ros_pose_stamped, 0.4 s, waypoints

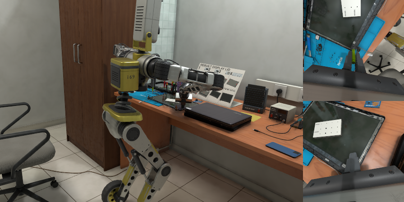R 407 46 772, 37 51 -78, 79 -61 -2, 0. L 313 310 870, -1 2 -100, -89 -45 0, 10. Base. Camera -671 -1324 1320, 49 82 -29, 86 -50 4
right_pose: {position: {x: 0.4069, y: 0.0461, z: 0.7719}, orientation: {x: -0.848, y: -0.411, z: -0.296, w: 0.155}}
right_gripper: {position: 0.0000}
left_pose: {position: {x: 0.3131, y: 0.3096, z: 0.8699}, orientation: {x: -0.851, y: 0.525, z: 0.011, w: 0.008}}
left_gripper: {position: 0.0102}
base: {forward: 0.0000, left: 0.0000, turn_left: 0.000}

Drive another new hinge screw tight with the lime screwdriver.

right_pose: {position: {x: 0.4069, y: 0.0462, z: 0.7699}, orientation: {x: -0.849, y: -0.411, z: -0.294, w: 0.154}}
left_pose: {position: {x: 0.3131, y: 0.3096, z: 0.8679}, orientation: {x: -0.655, y: 0.756, z: 0.011, w: 0.005}}
left_gripper: {position: 0.0002}
base: {forward: -0.0001, left: 0.0000, turn_left: 0.000}
